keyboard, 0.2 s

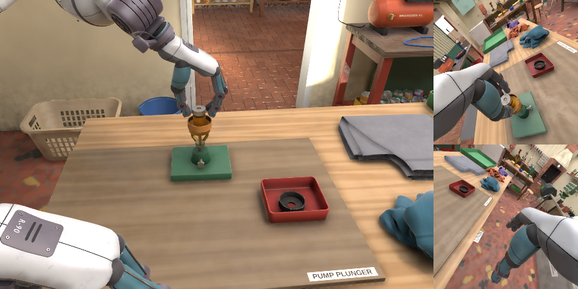R -135 364 196, 0 100 0, 100 0 3, 119, tips 21 -14 152, 30 130 154, 6 130 155. L -42 397 698, -1 100 -1, -98 -1 -22, 36, tips 21 -30 154, 34 -87 155, 9 -86 155. Camera 581, 0 58 81, 100 0 0

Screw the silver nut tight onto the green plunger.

L> w1 q22
